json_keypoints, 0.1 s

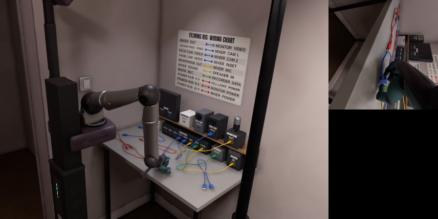R 378 -254 7, 69 -27 -67, 37 93 0, 15, tips 17 26 106, 17 68 108, 6 44 75, -10 41 66, -22 39 59. Base. Camera -594 -1186 858, 66 67 -34, 72 -69 5
{"arm": {"points": [294.7, -221.1, 86.9, 371.1, -270.3, 6.6, 383.9, -237.9, 6.5], "thumb": [17.0, 26.1, 106.4], "index": [17.3, 67.6, 107.9], "middle": [5.8, 44.1, 74.7], "ring": [-9.6, 40.5, 66.4], "little": [-21.7, 38.8, 59.2]}, "base": [0.0, 0.0, 0.000]}

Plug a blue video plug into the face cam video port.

{"arm": {"points": [294.6, -221.0, 84.7, 371.0, -270.1, 4.4, 383.8, -238.0, 4.4], "thumb": [16.7, 25.8, 106.4], "index": [16.7, 67.6, 107.3], "middle": [5.7, 44.1, 74.9], "ring": [-9.6, 40.6, 66.5], "little": [-21.5, 38.8, 59.2]}}
